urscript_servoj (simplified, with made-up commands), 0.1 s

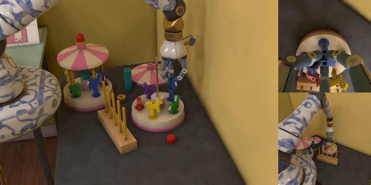R joints -3 53 11 75 -15 55 110, 615 78 124, -2 -6 -100, -3 -100 6, 14, tips 0 -14 146, 10 4 146, -18 10 147. Torso joints 570. Base. Camera 339 -945 759, 12 83 -55, 98 -18 -4
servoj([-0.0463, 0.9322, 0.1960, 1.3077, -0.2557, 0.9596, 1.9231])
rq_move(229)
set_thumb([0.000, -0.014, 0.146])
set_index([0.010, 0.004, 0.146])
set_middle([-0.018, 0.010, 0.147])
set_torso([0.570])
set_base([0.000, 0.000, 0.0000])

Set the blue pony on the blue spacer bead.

servoj([-0.0499, 0.9552, 0.1900, 1.3080, -0.2574, 0.9347, 1.9249])
rq_move(255)
set_thumb([0.000, -0.013, 0.145])
set_index([0.008, 0.004, 0.145])
set_middle([-0.014, 0.008, 0.145])
